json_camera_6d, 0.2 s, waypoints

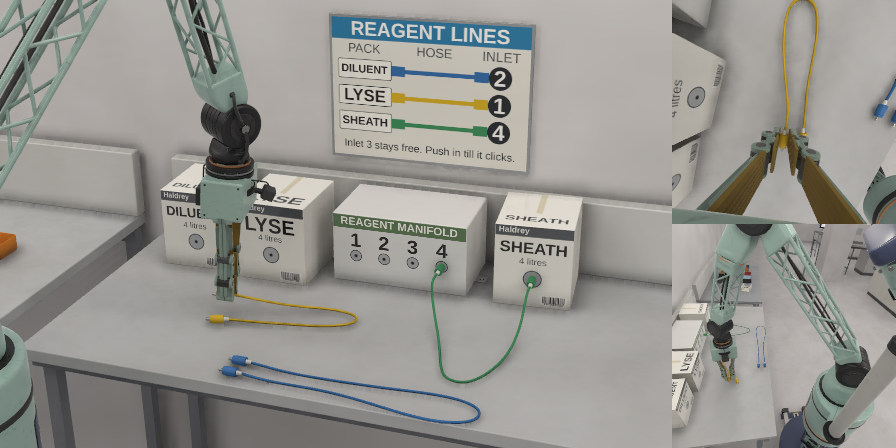R -210 121 2166, -6 91 41, -17 39 -90, 15. Base. Camera 1909, -2 -92 -39
{"arm": {"position": [-0.210, 0.121, 2.166], "rotation": [0.984, 0.121, -0.129, -0.167, 0.395, -0.903], "gripper": 0.015}, "base": [0.000, 0.000, 0.000]}

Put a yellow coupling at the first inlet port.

{"arm": {"position": [-0.190, 0.096, 2.157], "rotation": [0.926, 0.206, -0.316, -0.373, 0.370, -0.851], "gripper": 0.000}, "base": [0.000, 0.000, 0.000]}
